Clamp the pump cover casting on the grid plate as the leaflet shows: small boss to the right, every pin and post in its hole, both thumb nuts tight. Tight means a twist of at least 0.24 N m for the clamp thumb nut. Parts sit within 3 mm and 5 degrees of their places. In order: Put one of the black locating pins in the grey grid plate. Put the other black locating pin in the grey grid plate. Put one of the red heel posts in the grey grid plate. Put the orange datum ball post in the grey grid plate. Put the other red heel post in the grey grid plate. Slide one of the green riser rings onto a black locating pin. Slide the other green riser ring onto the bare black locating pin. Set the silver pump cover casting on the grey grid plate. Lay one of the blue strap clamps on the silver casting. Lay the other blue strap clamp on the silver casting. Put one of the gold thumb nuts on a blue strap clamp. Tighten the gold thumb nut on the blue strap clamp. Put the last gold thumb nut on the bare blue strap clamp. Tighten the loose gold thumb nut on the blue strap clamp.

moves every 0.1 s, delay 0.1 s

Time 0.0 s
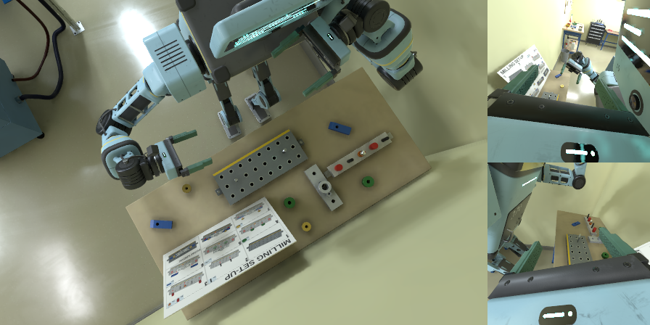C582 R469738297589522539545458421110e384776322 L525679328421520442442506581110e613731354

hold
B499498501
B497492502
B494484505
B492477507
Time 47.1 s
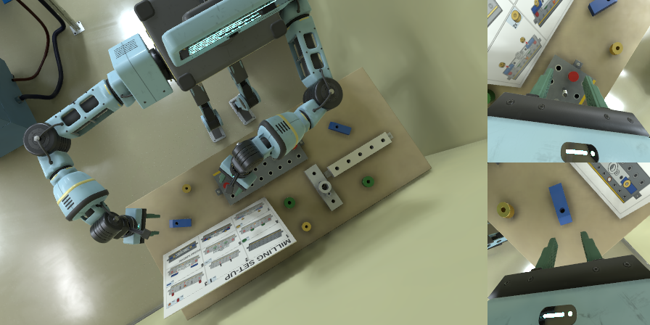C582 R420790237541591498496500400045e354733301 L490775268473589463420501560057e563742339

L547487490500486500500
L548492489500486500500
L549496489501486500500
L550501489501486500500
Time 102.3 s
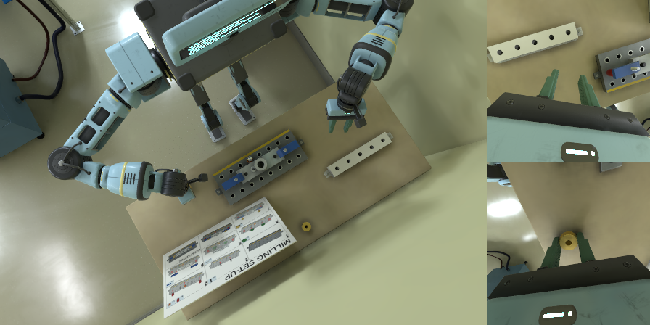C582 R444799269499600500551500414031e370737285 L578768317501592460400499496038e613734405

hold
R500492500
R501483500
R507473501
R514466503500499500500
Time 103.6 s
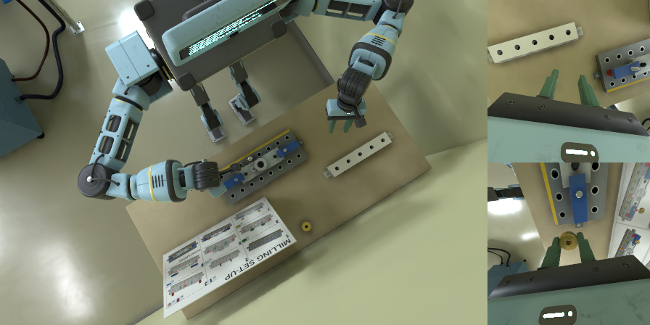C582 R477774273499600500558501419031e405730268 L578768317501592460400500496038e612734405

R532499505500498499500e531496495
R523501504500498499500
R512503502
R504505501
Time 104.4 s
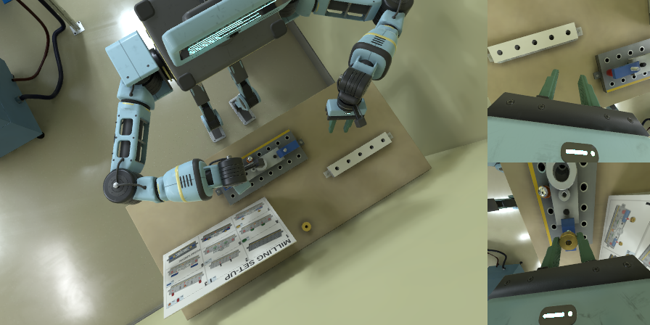C582 R490775275500600500561500421031e415730267 L578768317501592460400499496038e613734405

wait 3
R499504500
R499509499
R499510499
R500509500
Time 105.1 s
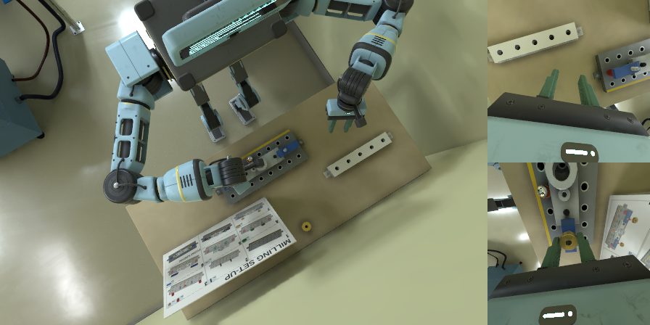C582 R490778275500600500561500421031e414731267 L578768317501592460400499496038e613734405

R500508500
R500508500
R500505500
hold
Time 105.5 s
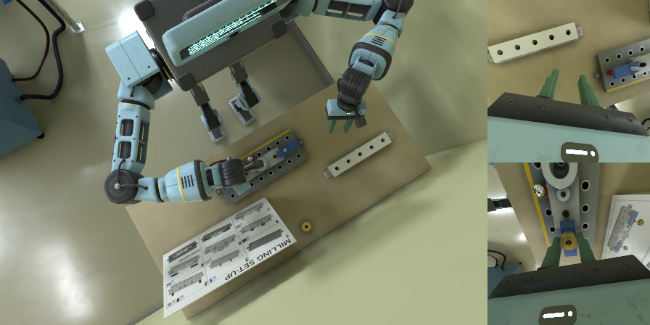C582 R490781275500600500561500421031e414733267 L578768317501592460400499496038e613734405

hold
R500501500500521501500
R500501500500542501500
R500501500500550500500e500498500
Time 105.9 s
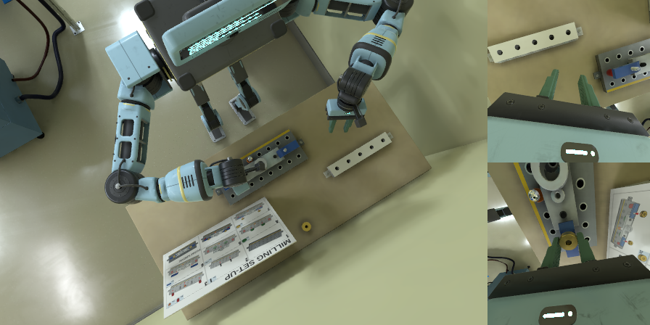C582 R490781275499600500535500406031e415733267 L578768317501592460400499496038e613734405

R500501500500551500500
R500501500500551500500
R500501500500550500500
R500501499500550500500e500498500
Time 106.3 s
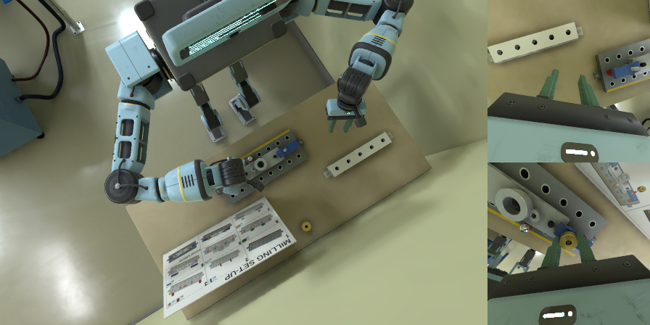C582 R490781275499600500461500408031e414733267 L578768317501592460400499496038e613734405

R500501499500551500500
R500501499500551500500
R500501499500551500500 L500500499
R500501499500550500500
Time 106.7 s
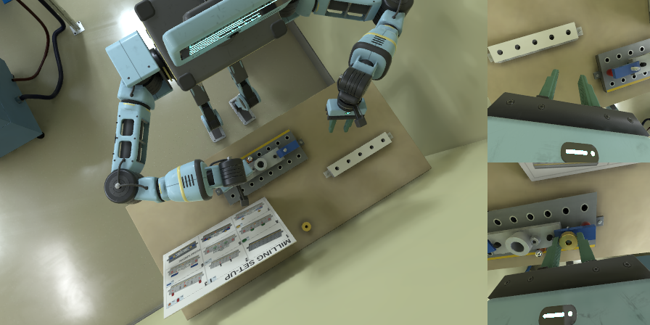C582 R490781275500600500408500460031e414732267 L578768317501592460400499496038e613735405

R500501499500550500500e500497500
R499501499500550500500
R499501499500551500500
R499501499500551500500
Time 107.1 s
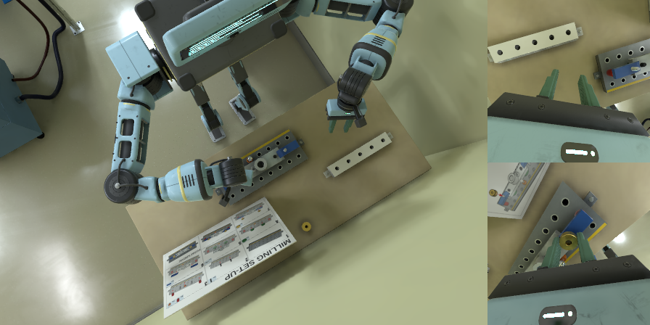C582 R490781275500600500406500533031e414732267 L578768317501592460400499496038e613735405

R499501499500550500500
R499501499500550501500e500497500
R499501499500547501500
R499501499500530500500
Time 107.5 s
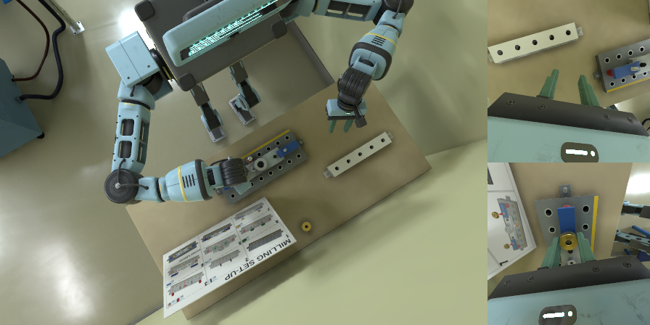C582 R490781275499600500452500588031e415731267 L578768316501592460400499496038e613734405

hold
hold
hold
R498502499500500501510
hold
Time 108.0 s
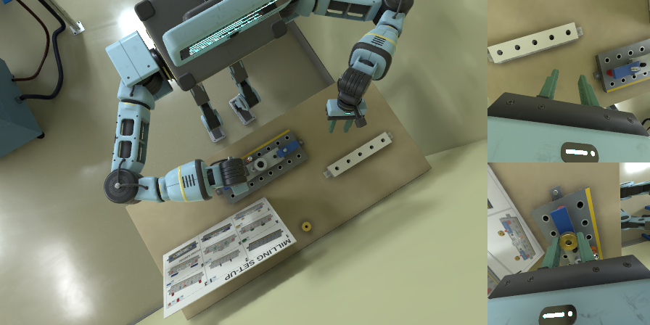C582 R490781275500600500461500592031e415731267 L578768317501592460400499496038e613735405

R499501499500500500500
hold
R500499501500487500500
R500500501500465500500
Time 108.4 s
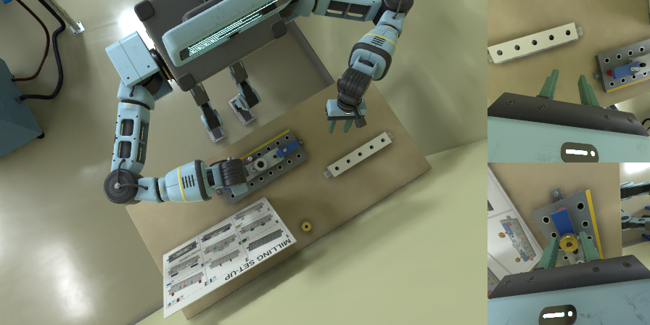C582 R490782275499600500454500589041e414731267 L578768316501592460400499496038e613734405

R500500500500450500500
R500500500500445500500e500499500
R500500500500444500500
R500500500500444500500
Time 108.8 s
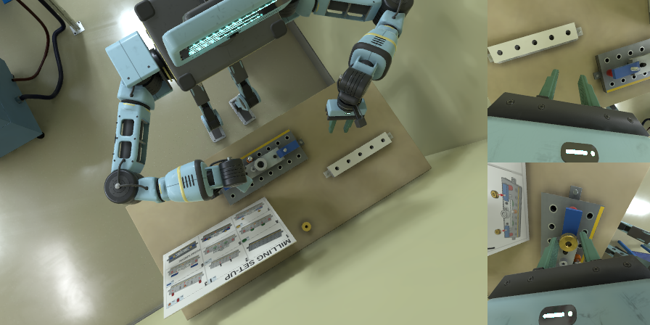C582 R490782275499600500405499531041e414732267 L578768316501592460400499496038e613735405

R500500500500444500500
R500500500500444500500e500499500
R500500500500444500500
R500500500500444500500
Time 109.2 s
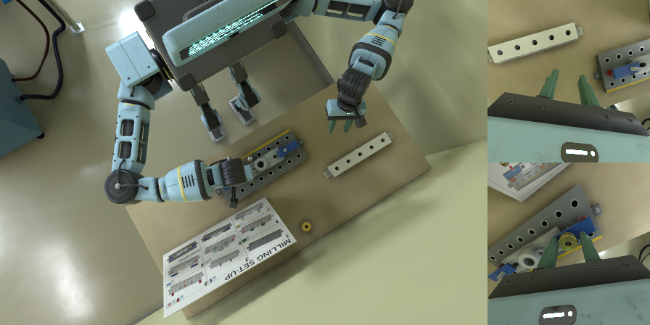C582 R490782275499600499409499459041e414732267 L578768316501592460400499496038e613735405

R500500500500444500500
R500500500500444500500
R500500500500444500500e501498500
R500500500500444500500
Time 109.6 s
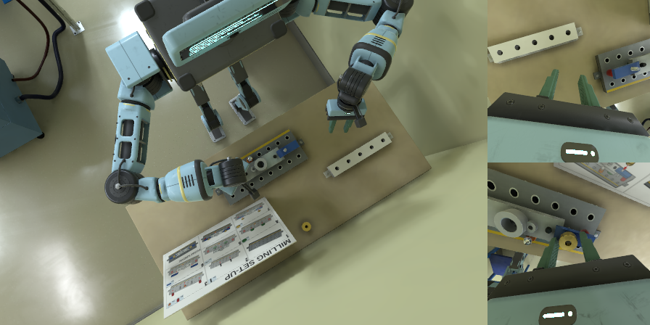C582 R490782275499600500470499405041e414733267 L578768316501592460400499496038e613735405

R500500500500444500500
R500500500500444500500
R500500500500445501500
R500500500500444501500e501498500
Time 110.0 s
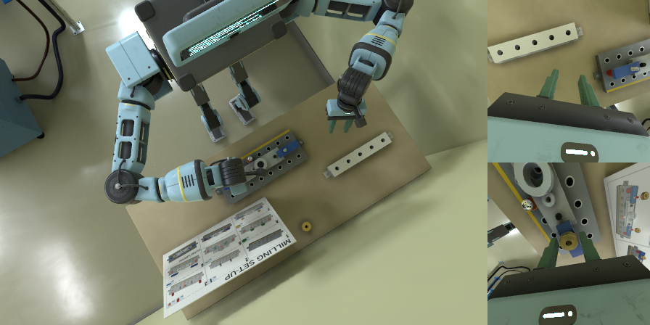C582 R490782275499600499559500419041e415733267 L578768316501592460400499496038e613735405

R500500500500444500500
R500499500501444500500
R500500500501444500500
R501500500500444500500e500499500
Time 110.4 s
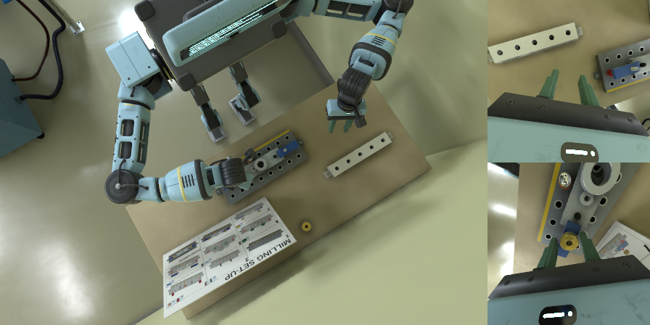C582 R490781275499600500598501480041e415734267 L578768316501592460400499496038e613735405

R500500500500445500500
R500499500500444500500
R500500499500444500500
R500500499500444500500e500499500
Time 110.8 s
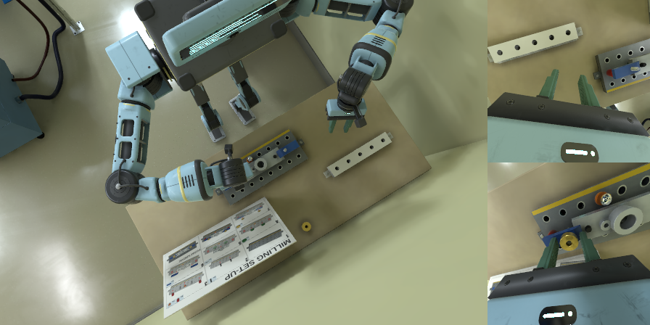C582 R490781275499600500581501559041e415734267 L578768316501592460400499496038e613734405

R500500500500444500500
R500500500500444500500
R500500500500456500500
R500500500500479500500
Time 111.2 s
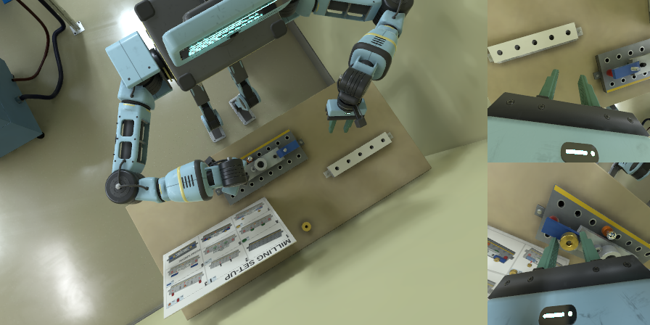C582 R490781275499600500513500599041e414734267 L578768316501592460400499496038e613734405

hold
hold
R500500500500500500460
hold
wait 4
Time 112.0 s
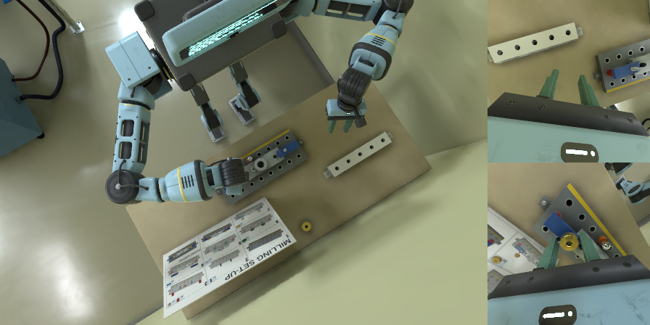C582 R490781275499600500502500600041e414734267 L578768316501592460400499496038e613734405

hold
hold
R500500500500504500500
R500500500500523500500
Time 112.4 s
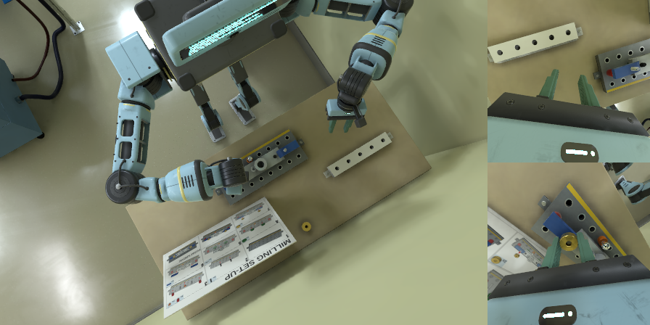C582 R490781275499600500503500600031e414734267 L578768316501592460400499496038e613734405

R500500500500544500500e500496500
R500500499500554500500
R500500499500556500500
R500500499500556500500
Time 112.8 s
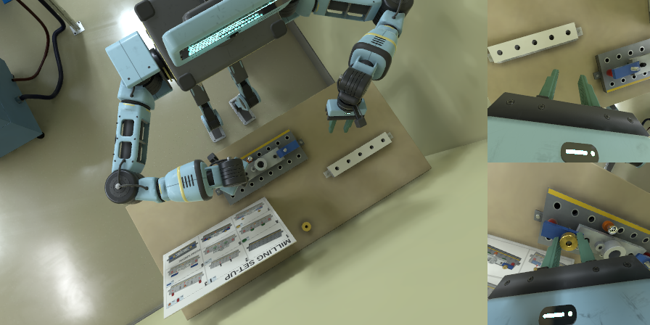C582 R490781275500600500562500578031e414733267 L578768317501592460400499496038e613735405

R500500499500556500500
R500500499500556501500e501497500
R500500499500556500500
R499500499500556500500
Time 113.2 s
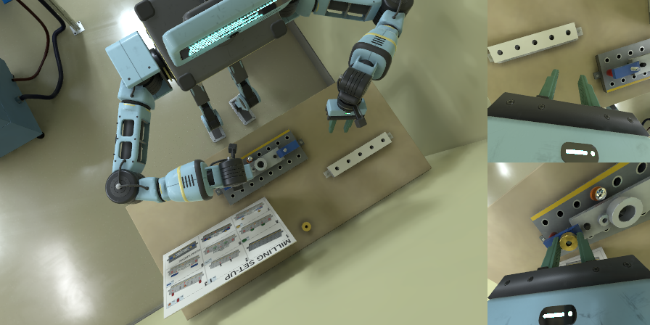C582 R490781275500600500600500496031e415733267 L578768316501591460400499496038e612734405

R499500499500556501500
R499500499499556500500
R499500499500556500500e500497500
R499500499500555501500
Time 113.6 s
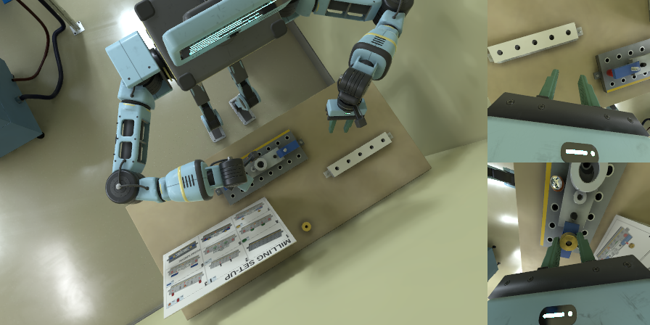C582 R490781275500600500572500430031e415733267 L578768316501592460400499496038e613734405

R499500499500556501500
R499500499500557500500
R498500499500556500500e498497500
R498500500500556501500
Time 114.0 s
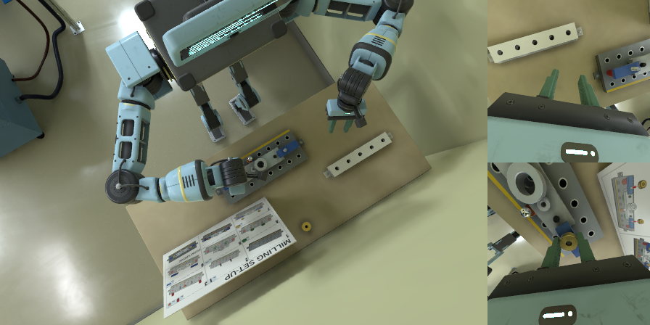C582 R490781275500600500496500400031e415733267 L578768316501592460400499496038e613735405

R498500500500556501500
R499500500500556500500
R499500500500556500500
R499500500500555500500e499497500
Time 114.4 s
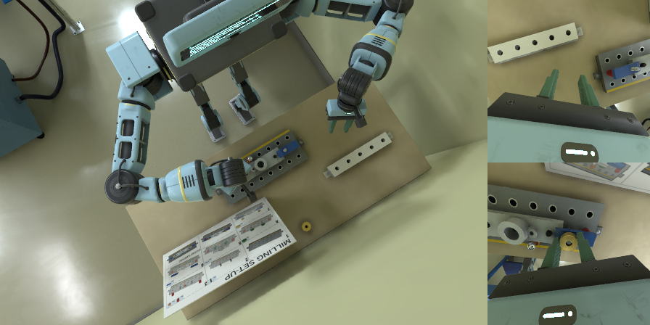C582 R490782275500600500417499444031e415733267 L578768316501592460400499496038e613735405

R499500500500556500500
R499500500500556500500
R499500500500556500500
R499500500500556500500
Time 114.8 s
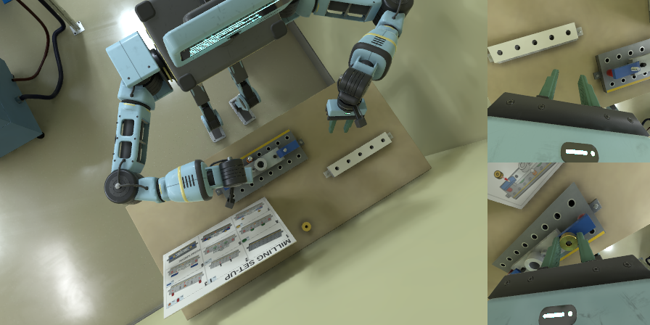C582 R490782275499600500401500514031e414732267 L578768316501592460400499496038e613735405

R499500500500556500500e499496500
R500500500500556500500
R500500500500552500500
R500500500500532500500
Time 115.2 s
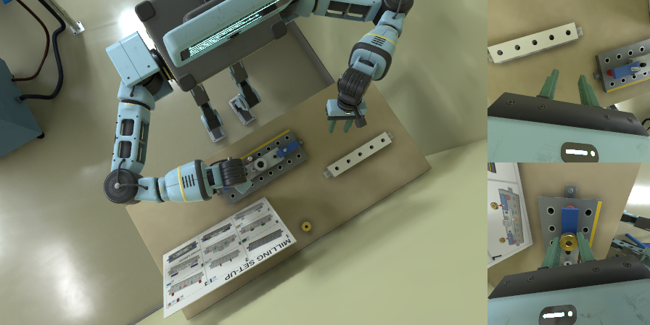C582 R490782275499600500443500582031e414731267 L578768316501592460400499496038e613735405

R500500500500512500500
hold
hold
R500500500500500500510
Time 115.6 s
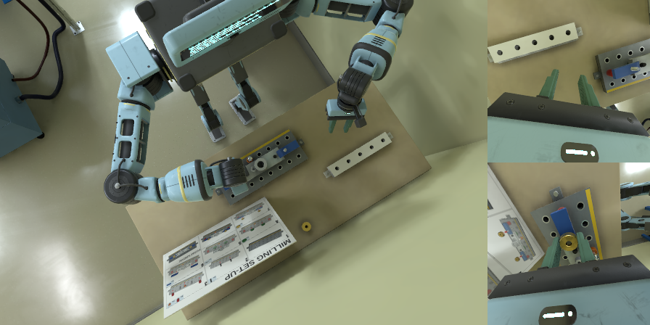C582 R490782275499600500460500592031e414732267 L578768316501592460400499496038e613735405

hold
hold
hold
R500500500500496500500
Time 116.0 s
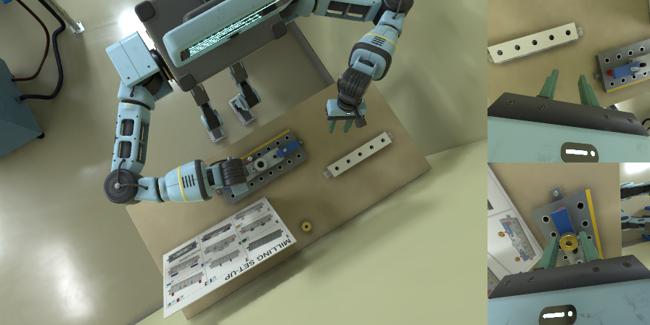C582 R490782275499600500460500592041e414731267 L578768316501592460400499496038e613735405

R500500500500477500500
R500500500500456500500
R500500500500446500500e499499500
R500500500500444500500
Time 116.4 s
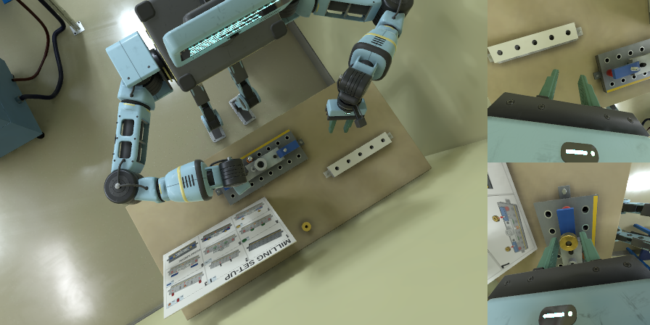C582 R490782275499600500425500566041e414732267 L578768316501592460400499496038e613735405

R500500500500444500500
R500500500500444500500
R500500500500444500500e499499500
R500500500500444500500
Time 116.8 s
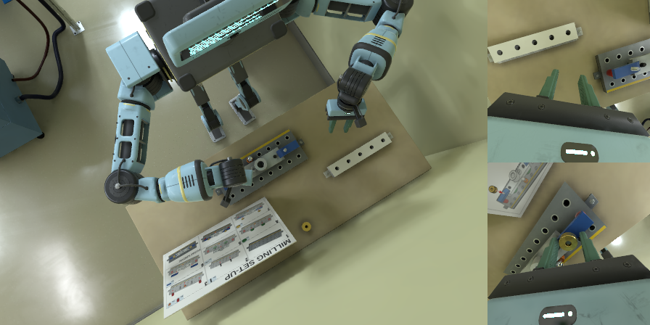C582 R490782275499600500401499489041e414732267 L578768316501592460400499496038e613735405

R500500500500444500500
R500500500500445500500
R500500500500445500500
R500500500500444500500e499498500
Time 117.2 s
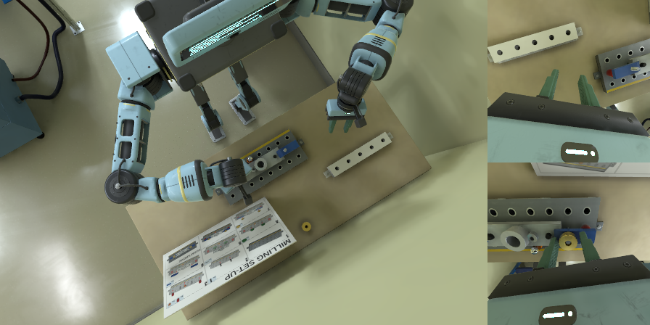C582 R490782275499600500442499419041e414733267 L578768316501592460400499496038e613735405

R500500500500444500500
R500500500500445500500
R500501500500444500500
R500500500500444500500
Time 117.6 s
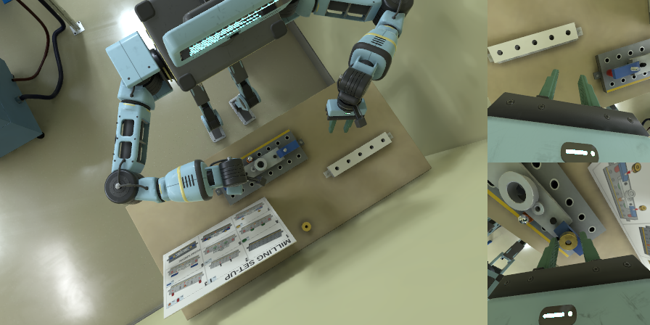C582 R490782275499600500521500402041e414733267 L578768316501592460400499496038e613735405

R500500500500444500500e499498500
R500500500500444500500
R500500500500445500500
R500500500500444501500
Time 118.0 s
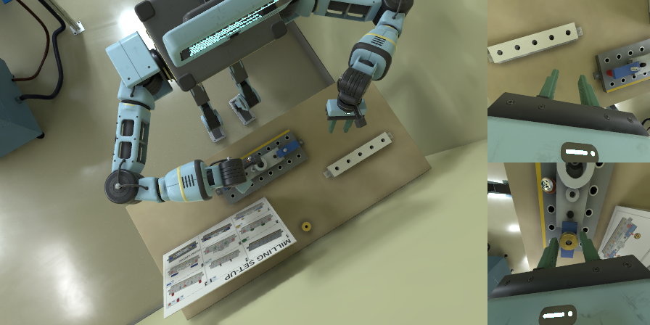C582 R490782275500600500587500450041e414733267 L578768316501592460400499496038e613735405

R500500500500444501500
R500500500500444500500e499498500
R500500500500444500500
R500499500500444500500
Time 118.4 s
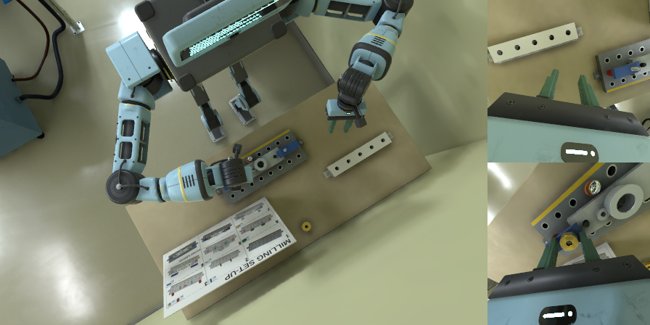C582 R490782275499600499591501541041e415733267 L578768316501592460400499496038e613735405

R500500500501444500500
R500500500500445500500
R500500500500444500500e500498500
R500500500500448500500
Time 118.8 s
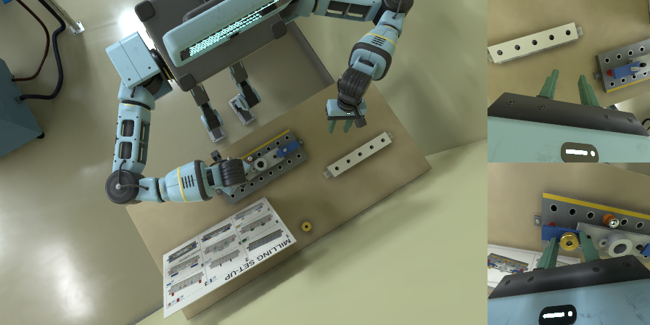C582 R490782275499600500540501591041e414734267 L578768316501592460400499496038e613735405

R500500499500468500500
R500500500500488500500
R500500500
hold
